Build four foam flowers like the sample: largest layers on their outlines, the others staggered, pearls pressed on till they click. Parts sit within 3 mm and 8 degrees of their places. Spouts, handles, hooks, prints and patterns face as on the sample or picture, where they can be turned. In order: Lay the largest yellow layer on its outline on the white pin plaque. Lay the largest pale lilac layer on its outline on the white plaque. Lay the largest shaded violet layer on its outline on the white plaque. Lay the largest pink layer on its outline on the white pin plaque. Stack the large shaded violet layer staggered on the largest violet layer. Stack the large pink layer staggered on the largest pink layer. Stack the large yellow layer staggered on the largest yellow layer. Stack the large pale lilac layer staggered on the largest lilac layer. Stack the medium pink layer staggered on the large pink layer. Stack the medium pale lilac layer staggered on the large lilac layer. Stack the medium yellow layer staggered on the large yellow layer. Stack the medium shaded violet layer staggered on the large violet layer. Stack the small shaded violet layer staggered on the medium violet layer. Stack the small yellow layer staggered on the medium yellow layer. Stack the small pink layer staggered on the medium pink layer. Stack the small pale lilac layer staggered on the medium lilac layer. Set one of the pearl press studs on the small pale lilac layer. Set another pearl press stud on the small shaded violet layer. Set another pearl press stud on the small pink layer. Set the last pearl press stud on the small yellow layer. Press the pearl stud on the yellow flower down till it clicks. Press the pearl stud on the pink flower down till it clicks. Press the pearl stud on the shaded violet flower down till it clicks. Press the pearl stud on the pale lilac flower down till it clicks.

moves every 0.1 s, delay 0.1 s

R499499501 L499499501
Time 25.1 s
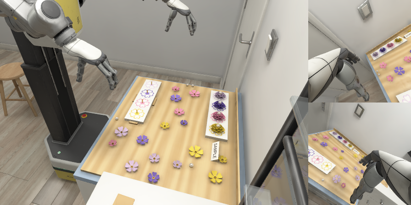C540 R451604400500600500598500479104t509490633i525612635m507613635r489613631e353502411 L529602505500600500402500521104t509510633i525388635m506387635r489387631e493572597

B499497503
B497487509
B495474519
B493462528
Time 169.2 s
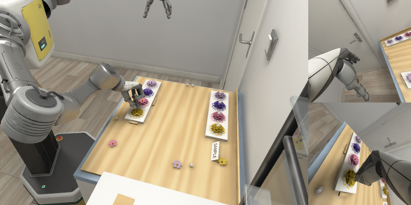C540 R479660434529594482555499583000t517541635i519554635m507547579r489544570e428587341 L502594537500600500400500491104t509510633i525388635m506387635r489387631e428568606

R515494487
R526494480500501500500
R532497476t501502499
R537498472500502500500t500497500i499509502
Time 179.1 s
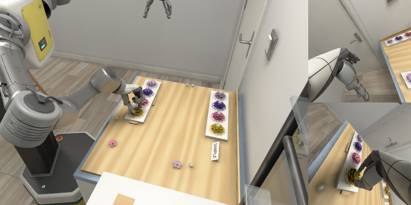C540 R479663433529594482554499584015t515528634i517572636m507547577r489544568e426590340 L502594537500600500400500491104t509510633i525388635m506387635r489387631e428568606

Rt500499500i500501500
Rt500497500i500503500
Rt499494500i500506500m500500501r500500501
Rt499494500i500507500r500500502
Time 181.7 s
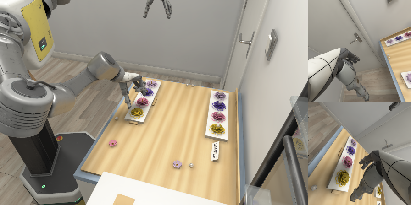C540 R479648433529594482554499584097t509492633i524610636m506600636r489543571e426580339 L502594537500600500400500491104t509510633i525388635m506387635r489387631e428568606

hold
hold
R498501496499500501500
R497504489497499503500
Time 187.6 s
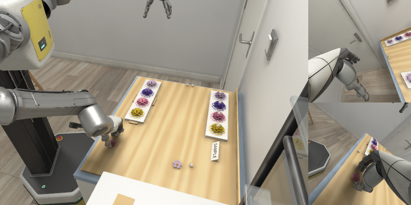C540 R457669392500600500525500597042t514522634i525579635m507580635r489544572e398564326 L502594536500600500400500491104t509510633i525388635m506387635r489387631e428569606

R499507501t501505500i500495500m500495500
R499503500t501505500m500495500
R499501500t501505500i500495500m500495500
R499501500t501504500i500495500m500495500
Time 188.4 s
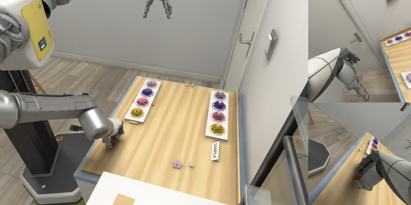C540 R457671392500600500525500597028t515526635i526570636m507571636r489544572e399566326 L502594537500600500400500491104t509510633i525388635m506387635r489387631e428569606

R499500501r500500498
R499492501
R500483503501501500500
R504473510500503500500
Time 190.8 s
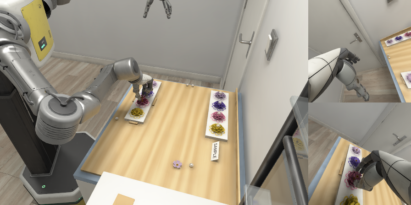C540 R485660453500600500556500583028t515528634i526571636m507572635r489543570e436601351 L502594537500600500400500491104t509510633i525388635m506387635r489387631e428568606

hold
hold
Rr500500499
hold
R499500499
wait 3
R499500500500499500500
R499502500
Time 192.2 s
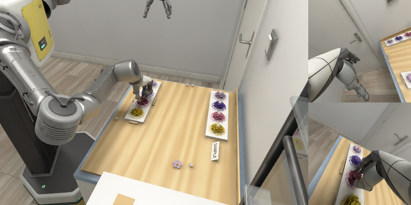C540 R485662453500600500555500583028t515527634i526571636m507572635r489543569e436601351 L502594537500600500400500491104t509510633i525388635m506387635r489387631e428568606

hold
Rt500499500i500502500m500501500
Rt500499500m500502500
Rt499497500i500503500m500503500
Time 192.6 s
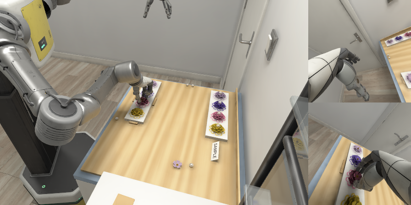C540 R485663453500600500555500583030t515526634i526572636m507573635r489543569e435602351 L502594537500600500400500491104t509510633i525388635m506387635r489387631e428568606

Ri500505500m500504500r500500501
Rt500499500r500500502
R499498499
R501492494
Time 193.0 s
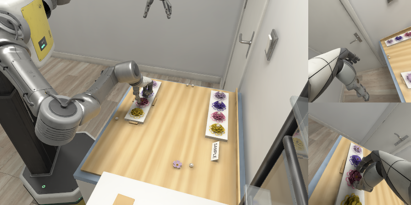C540 R485663453500600500555500583037t514524634i526577636m507577635r489543570e435602351 L502594537500600500400500491104t509510633i525388635m506387635r489387631e428568606

R504485487500501500500r500500501
R510486475500503500500
R515492463500504500500t500499500m500501500
R518497456500505500500t500497500i500502500m500503500
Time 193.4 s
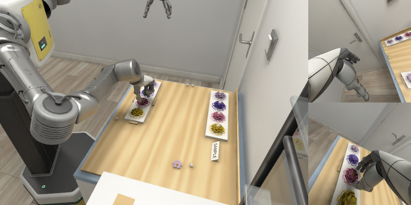C540 R487659447500600500557500582037t514524634i526578636m507577635r489543571e434597348 L502594537500600500400500491104t509510633i525388635m506387635r489387631e428568606

R518498453500505500500
R520499450499506500500
R521499447499506500500
R522499445500507500500
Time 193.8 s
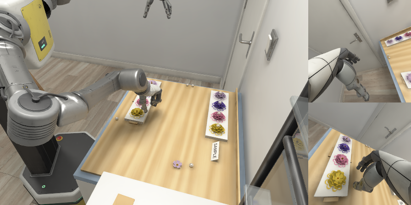C540 R496658426500600500563500577042t514522634i526580636m507580635r489543571e425587339 L502594537500600500400500491104t509510633i525388635m506387635r489387631e428568607

R522499445500507500500
R522499445500506499500
R523499445499506499500
R523499445499507500500e498488498
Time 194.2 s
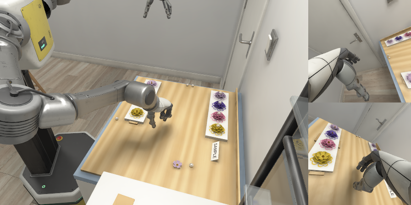C540 R506658402500600501570499571042t514522634i526580636m507580635r489543571e420580335 L502594537500600500400500491104t509510633i525388635m506387635r489387631e428568606

R522499447499507500500
R520499449499506500500
R518501454500505500500
R516507458500505500500
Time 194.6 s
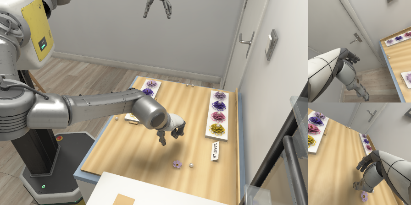C540 R515658381500600501576500565042t514522634i526580636m507580635r489543571e419578334 L502594536500600500400500491104t509510633i525388635m506387635r489387631e428569606

R515513464499505499500
R510517476499504499500
R504518488499503500500
R500511497
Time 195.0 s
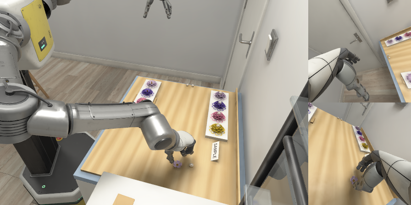C540 R521664368500600501580499560042t514522634i526580636m507580635r489543571e421583336 L502594536500600500400500491104t509510633i525388635m506387635r489387631e428569606

hold
hold
hold
R499499501
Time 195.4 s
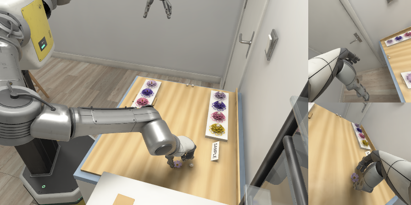C540 R521666367500600500581500559042t514522634i526580636m507580635r489543571e421583336 L502594536500600500400500491104t509510633i525388635m506387635r489387631e428568606

hold
hold
R499498502
hold
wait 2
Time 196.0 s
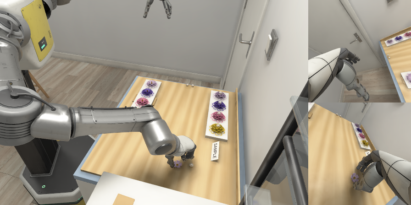C540 R521666367500600500581500559042t514522634i526580636m507580635r489543571e421583336 L502594536500600500400500491104t509510633i525388635m506387635r489387631e428568606

R499502501
R499506502
R499510502
R499511501t500503500i500497500m500498500
R499507501t501506500i500494500m500495500
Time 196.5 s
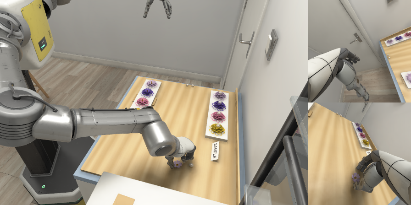C540 R521670368500600500580500559042t514522634i526579636m507580635r489543571e422586337 L502594536500600500400500491104t509510633i525388635m506387635r489387631e428569606

R499503501i500494500m500495500
R499500501t501505500i500494500m500495500
R498501500t501504500i500493500m500495500
Rt501504500i500492499m500495500
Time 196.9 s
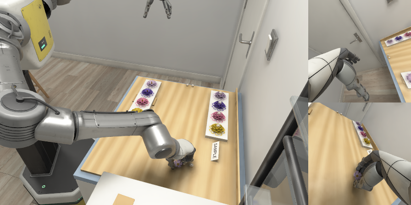C540 R521671368500600500581500559031t515528634i526574636m507574635r489543571e422586337 L502594536500600500400500491104t509510633i525388635m506387635r489387631e428568606

Rt500499500i500491499m500500499
Rt500502499i499495498m500498499
Ri499497499r500500499
R498500500r500500498
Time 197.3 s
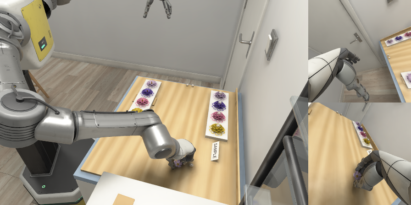C540 R521671368500600501581499559028t515527634i526571636m507572635r489543571e422586337 L502594537500600500400500491104t509510633i525388635m506387635r489387631e428569606

R498492501500501500500
R498482503e501488499
R497472512500504500500
R494470522499507500500
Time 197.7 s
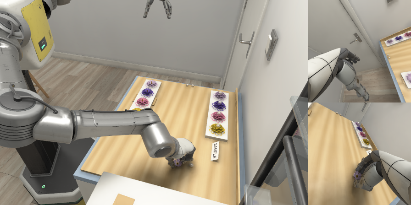C540 R521668368500600501581499559027t515528634i526571636m507571635r489543569e422584336 L502594536500600500400500491104t509510633i525388635m506387635r489387631e428568606

R492476532499508500500
R491484539500508500500
R490492544501509500500
R490497548501510500500
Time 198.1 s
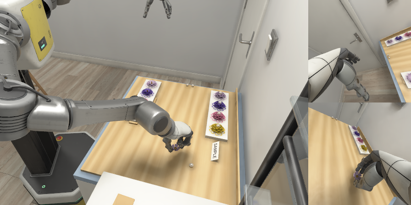C540 R518659379500600500587500550027t515528634i526570636m507571635r489543569e420578335 L502594537500600500400500491104t509510633i525388635m506387635r489387631e428568606

R489499552500511500500
R488499554500511500500
R488499556500511499500
R488499556501511499500
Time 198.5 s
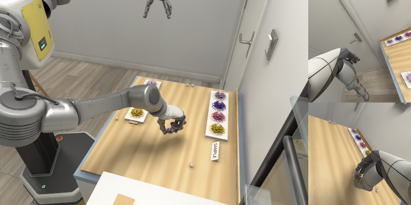C540 R514658400500600500593500536027t515528634i526570636m507571635r489543569e423586337 L502594536500600500400500491104t509510633i525388635m506387635r489387631e428568606

R488499556501511500500
R488499555500511500500e527526528
R488499555500511500500
R488499556500511500500
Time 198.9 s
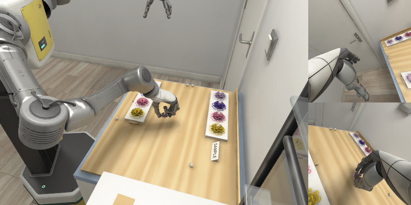C540 R509658425501600500598499519027t515528634i526570636m507571635r489543569e434600349 L502594537500600500400500491104t509510633i525388635m506387635r489387631e428568606

R488500555500511500500
R488500555499511500500e530523546
R488499555499511500500e530520550
R488499555500511500500e528518554
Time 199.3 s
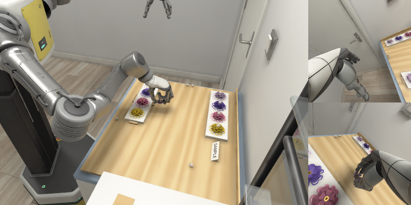C540 R505658448500600500600500503027t515528634i526570636m507571635r489543569e445610367 L502594537500600500400500491104t509510633i525388635m506387635r489387631e428568606

R488499555500511500500
R488499555500511500500
R488500552500510500500
R489499548500510500500e513510555
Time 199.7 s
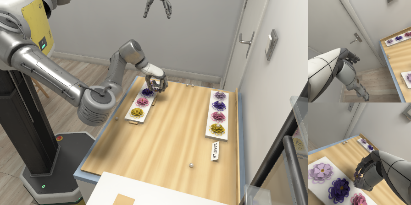C540 R500658470500600500599500487027t515528634i526570636m507571635r489543569e454618390 L502594537500600500400500491104t509510633i525388635m506387635r489387631e428568606

R490499543500509500500e510506551
R491500539500508500500e507505546
R492503529500506500500
R495503518500504500500
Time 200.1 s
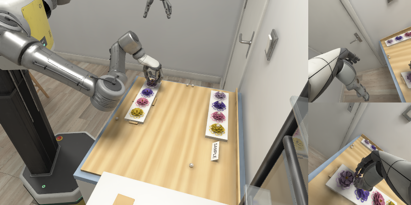C540 R497659486500600500597500476027t515528634i526570636m507571635r489543569e456620405 L502594537500600500400500491104t509510633i525388635m506387635r489387631e428568606

R497502508
hold
hold
hold
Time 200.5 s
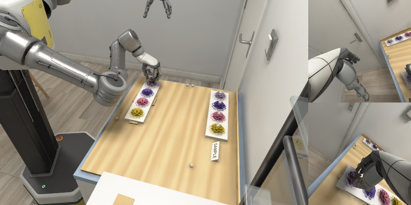C540 R496660491500600500596500472027t515528634i526570636m507571635r489543569e456621411 L502594537500600500400500491104t509510633i525388635m506387635r489387631e428568606

hold
hold
R499499498
R499499497
hold
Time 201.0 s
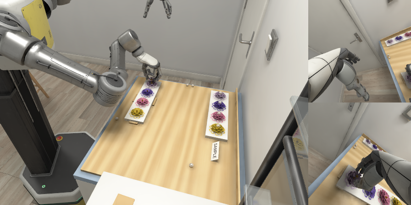C540 R496660491500600500596500472027t515528634i526570636m507571635r489543569e456621411 L502594537500600500400500491104t509510633i525388635m506387635r489387631e428568607

hold
hold
R500501499
R500502499
R499505499
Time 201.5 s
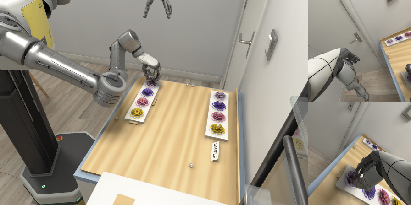C540 R496660491500600500596500472027t515528634i526570636m507571635r489543569e456621411 L502594537500600500400500491104t509510633i525388635m506387635r489387631e428568606

R499506499t500502500i500499500
R499505499t500501500
Rt500499500i500501500m500501500
hold
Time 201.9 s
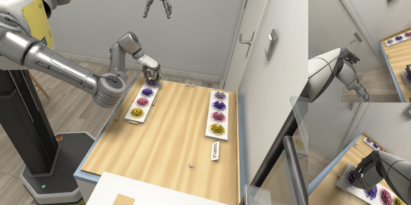C540 R496663491500600500596500472027t515528634i526570636m507571635r489543569e456622411 L502594537500600500400500491104t509510633i525388635m506387635r489387631e428568606

Rt500499500i500501500m500502500
Rt500499500i500501500
Rt500497500i500503500m500503500
Ri500503500m500503500
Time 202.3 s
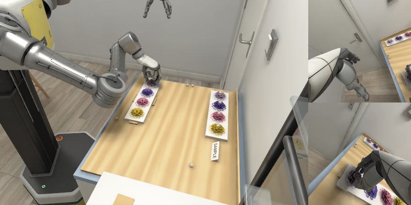C540 R496663491500600500596500472031t515526634i526572636m507573635r489543569e456622411 L502594537500600500400500491104t509510633i525388635m506387635r489387631e428568606

Ri500505500m500503500r500500501
Rt500501500i500503500m500501500
Rt500497500i500504499m500504500r500500501
Rt500498500r500500501
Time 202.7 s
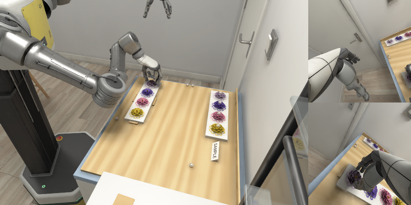C540 R496663491500600500596500472036t514524634i526577636m507576635r489543570e456622411 L502594537500600500400500491104t509510633i525388635m506387635r489387631e428568606

Ri500502500
hold
hold
R504492499500499500500
R510486499500497500500
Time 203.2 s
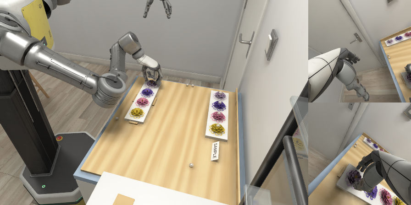C540 R496662491500600500596500472041t514522634i526579636m507580635r489543571e456622411 L502594537500600500400500491104t509510633i525388635m506387635r489387631e428568606

R523486500500492500500
R533492500500488500500t500502500i500498500m500498500e510480493
R540496500500486499500t501505500i500494500m500495500e510479493
R542498500501485499500e508482495
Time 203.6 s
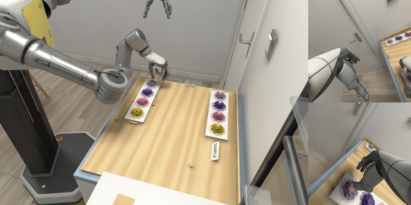C540 R507658491500600499599500485039t514523634i526578636m507579635r489543571e459617410 L502594537500600500400500491104t509510633i525388635m506387635r489387631e428568606

R545498500501484499500t500501500i500499500m500499500e507483498
R548498501501483500500t500501500i500499500m500499500r500500499e507483501
R550499501501482499500t500500501r500500501e507484506
R550499501501482499500t500501500i500498500r500500501e507485510
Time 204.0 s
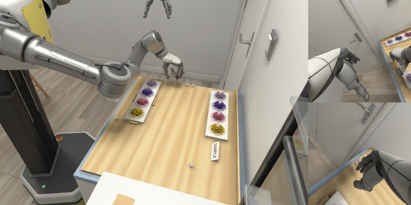C540 R529658492499600499599501511032t515527634i526574636m507575635r489543571e463607409 L502594537500600500400500491104t509510633i525388635m506387635r489387631e428568607

R547500501501483499500t500502500m500499500r500500499e505487514
R542502501501484499500t500501500i499500500r500500499e505489519
R538508500501486499500i500501500r500500501
R532514500501487499500r500500501
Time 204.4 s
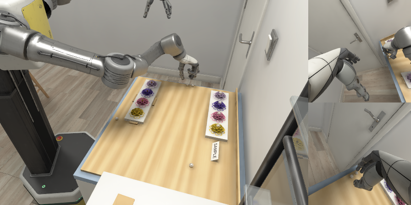C540 R545659493499600499595501531030t515528634i525573636m507574635r489543571e465603414 L502594537500600500400500491104t509510633i525388635m506387635r489387631e428568607

R521516500501489498500
R509516499501492498500
R502511498
hold
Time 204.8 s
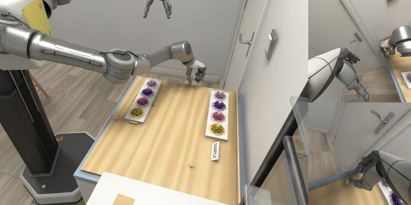C540 R553666493500600500590500544030t515528635i526574636m507574635r489543572e465603422 L502594537500600500400500491104t509510633i525388635m506387635r489387631e428568607

hold
hold
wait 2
R498503499i500499500m500499500
R497506499
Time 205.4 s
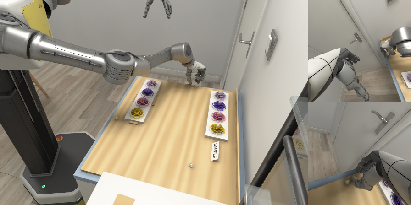C540 R553666494501600500590500544030t515528635i526574636m507574635r489543572e465604422 L502594537500600500400500491104t509510633i525388635m506387635r489387631e428568607

R497508500500499500500
R499508499t500503500i500497500m500499500
R499506499t501506500i500494500m500495500
R498503499t501506500i500494500
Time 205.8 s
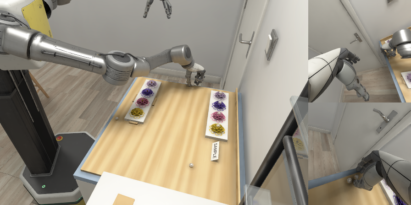C540 R553670494500600500590500544027t515529635i526571636m507573635r489543572e464606423 L502594537500600500400500491104t509510633i525388635m506387635r489387631e428568607

R498501499t501505500i500494500m500495500
Rt501505500i500494500m500495500
R498500499t501505500i500494500m500495500
Rt501505500i500494500m500495500
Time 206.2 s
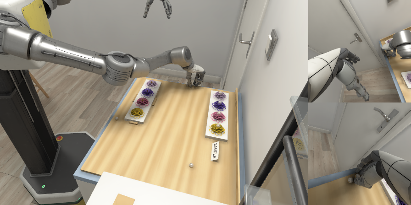C540 R553671494500600500590500544014t516535635i526564636m507567635r489543572e464606424 L502594537500600500400500491104t509510633i525388635m506387635r489387631e428568607

Rt501505500i500493500m500495500
Rt500500499i499499499m500498500
Rt501505498i499496498m500499499r500500499
Ri499497498r500500497
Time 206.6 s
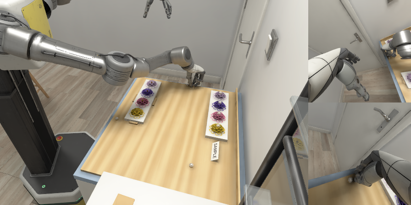C540 R553671494500600500590500544008t516537635i527560637m507562636r489543572e464606424 L502594537500600500400500491104t509510633i525388635m506387635r489387631e428568607

Ri499497499r500500497
Rr500500497
hold
hold
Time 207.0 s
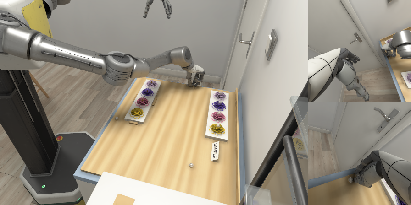C540 R553671494500600500590500544008t516538634i526560636m507563635r489543568e464606424 L502594537500600500400500491104t509510633i525388635m506387635r489387631e428568607

hold
R497490499
R495480498500501500500
R487472498
R477472497500502500500e503490476
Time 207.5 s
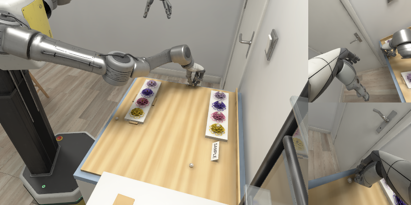C540 R552666494500600500590500544008t516538634i526560636m507563635r489543567e464604419 L502595537500600500400500491104t509510633i525388635m506387635r489387631e428568607

R466477498t500505499r500501499
R460485498500502500500
R455494497500502501500
R451498497500502501500
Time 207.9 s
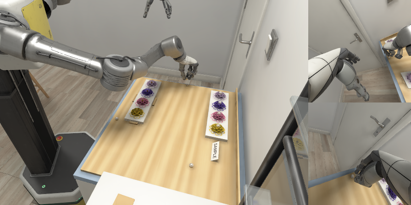C540 R538658493502600500591499541007t516538635i526560636m507563635r489544566e464604406 L502594537500600500400500491104t509510633i525388635m506387635r489387631e428568607

R447500497500502501500e493510478
R445499497500503501500e493509481
R447500497e493510484
R450500498500502501500e493511488
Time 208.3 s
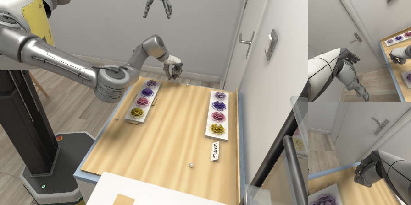C540 R517658492502600500593498538007t516538635i526560636m507563635r489544566e460609397 L502594537500600500400500491104t509510633i525388635m506387635r489387631e428568607

R454501498500502501500
R458501498500502501500
R468503498
R479504499499501501500
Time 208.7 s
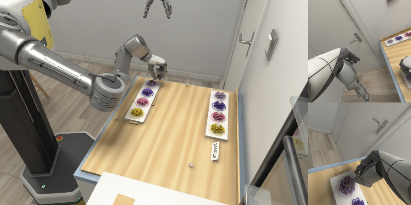C540 R499658491501600501594498535007t516538635i526560636m507563635r489544566e457614393 L502594537500600500400500491104t509510633i525388635m506387635r489387631e428569606

R490503499
hold
R498500499
hold
